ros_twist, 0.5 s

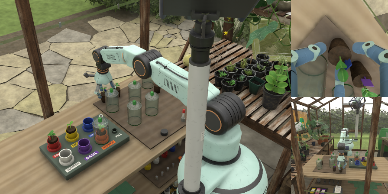R 727 -15 66, 10 -2 -99, 25 -97 5, 50, tips 0 -33 147, 28 16 147, -28 16 147. Base. Camera -423 753 1076, 58 -55 -60, -68 -73 1

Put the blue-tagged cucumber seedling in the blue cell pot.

twist: {linear: {x: 0.000, y: 0.000, z: -0.015}, angular: {x: 0.00, y: 0.00, z: 0.00}}
gripper: {position: 0.040}
thumb: {thumb_x: 0.000, thumb_y: 0.010, thumb_z: 0.000}
index: {index_x: -0.011, index_y: -0.006, index_z: 0.000}
middle: {middle_x: 0.008, middle_y: -0.006, middle_z: 0.000}
cmd_vel: {linear: {x: 0.000, y: 0.000}, angular: {z: 0.000}}
